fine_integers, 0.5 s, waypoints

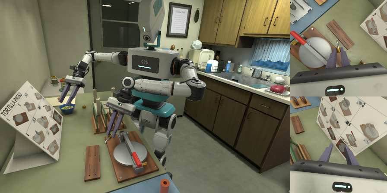R 516 -327 993, 69 14 -71, 20 -98 0, 49. L 551 76 946, 42 -9 -90, 24 -95 21, 17. Base. Camera 1016 520 1398, -80 -47 -37, -52 85 5
51613,-32673,99305,-28223,-2807,-11642,4929,55106,7571,94638,28911,4244,6265,1666,0,0,0

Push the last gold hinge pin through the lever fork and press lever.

51562,-32623,99372,-28247,-2802,-11641,4929,44279,14087,94627,25239,-3956,4587,49,0,-2,2
